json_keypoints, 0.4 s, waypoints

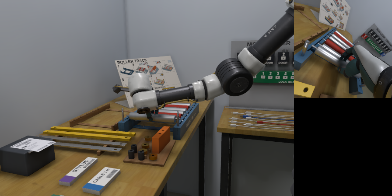R 351 -616 72, -19 -22 -96, -61 -73 29, 25, tips 16 27 124, 23 68 125, 7 68 125, -10 43 56, -22 42 51. Base. Camera 688 334 380, -31 -92 -22, -95 32 -4
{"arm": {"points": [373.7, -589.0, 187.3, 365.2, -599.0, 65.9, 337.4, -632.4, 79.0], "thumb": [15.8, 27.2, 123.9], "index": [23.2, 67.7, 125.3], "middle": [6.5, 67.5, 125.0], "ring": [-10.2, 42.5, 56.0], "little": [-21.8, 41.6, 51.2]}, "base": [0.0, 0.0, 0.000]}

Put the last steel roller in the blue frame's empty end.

{"arm": {"points": [374.1, -588.0, 179.5, 361.3, -603.7, 60.3, 342.7, -626.0, 69.1], "thumb": [18.9, 60.3, 109.9], "index": [21.2, 49.7, 119.3], "middle": [5.2, 49.9, 117.7], "ring": [-10.3, 42.8, 55.6], "little": [-20.9, 40.1, 52.9]}, "base": [0.4, -0.6, 0.001]}
